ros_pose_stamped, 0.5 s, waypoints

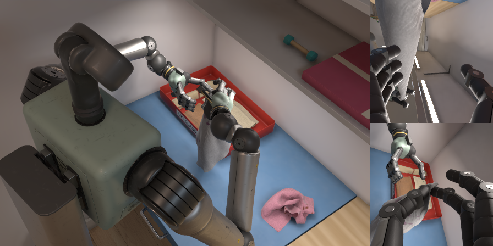R 524 24 410, 64 69 -34, 69 -32 64, 0, tips 0 -11 146, 23 30 147, 0 5 143, -23 30 147. L 608 149 259, 3 -98 -18, 100 3 -1, 89, tips 0 54 145, 23 -52 147, 0 -53 147, -23 -52 147. Base. Camera -284 -606 1349, 50 47 -73, 69 -73 1
right_pose: {position: {x: 0.5239, y: 0.0241, z: 0.4101}, orientation: {x: -0.577, y: -0.581, z: -0.574, w: 0.021}}
right_gripper: {position: 0.0000}
right_thumb: {thumb_x: 0.0000, thumb_y: -0.0113, thumb_z: 0.1455}
right_index: {index_x: 0.0230, index_y: 0.0296, index_z: 0.1469}
right_middle: {middle_x: 0.0000, middle_y: 0.0053, middle_z: 0.1432}
right_ring: {ring_x: -0.0230, ring_y: 0.0297, ring_z: 0.1470}
left_pose: {position: {x: 0.6079, y: 0.1486, z: 0.2586}, orientation: {x: 0.533, y: 0.554, z: -0.447, w: 0.458}}
left_gripper: {position: 0.0893}
left_thumb: {thumb_x: 0.0000, thumb_y: 0.0543, thumb_z: 0.1453}
left_index: {index_x: 0.0230, index_y: -0.0525, index_z: 0.1468}
left_middle: {middle_x: 0.0000, middle_y: -0.0527, middle_z: 0.1470}
left_ring: {ring_x: -0.0230, ring_y: -0.0523, ring_z: 0.1470}
base: {forward: 0.0000, left: 0.0000, turn_left: 0.000}

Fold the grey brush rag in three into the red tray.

right_pose: {position: {x: 0.5019, y: 0.0186, z: 0.4020}, orientation: {x: -0.586, y: -0.571, z: -0.547, w: 0.178}}
right_thumb: {thumb_x: 0.0000, thumb_y: -0.0074, thumb_z: 0.1437}
right_middle: {middle_x: 0.0000, middle_y: -0.0023, middle_z: 0.1395}
right_ring: {ring_x: -0.0230, ring_y: 0.0305, ring_z: 0.1476}
left_pose: {position: {x: 0.5818, y: 0.1437, z: 0.2641}, orientation: {x: 0.552, y: 0.534, z: -0.465, w: 0.441}}
left_gripper: {position: 0.0900}
left_thumb: {thumb_x: 0.0000, thumb_y: 0.0546, thumb_z: 0.1453}
left_index: {index_x: 0.0230, index_y: -0.0525, index_z: 0.1467}
left_middle: {middle_x: 0.0000, middle_y: -0.0525, middle_z: 0.1469}
left_ring: {ring_x: -0.0230, ring_y: -0.0527, ring_z: 0.1470}
base: {forward: 0.0000, left: -0.0001, turn_left: 0.000}
